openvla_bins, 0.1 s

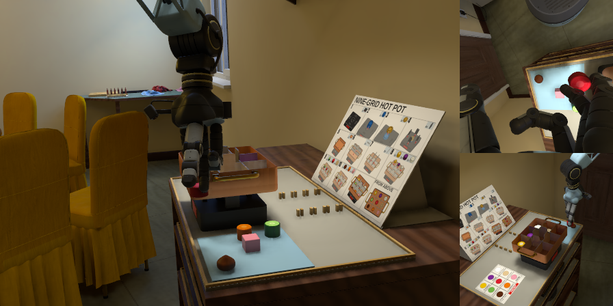R -58 56 862, 3 100 -4, 8 4 100, 152, tips 0 -117 161, 30 107 170, 0 58 178, -30 -25 119. Camera 424, -4 -97 -23

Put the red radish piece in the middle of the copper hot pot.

131 113 135 128 122 126 255 128 128 128 128 128 128 128 128 128 128 128 128
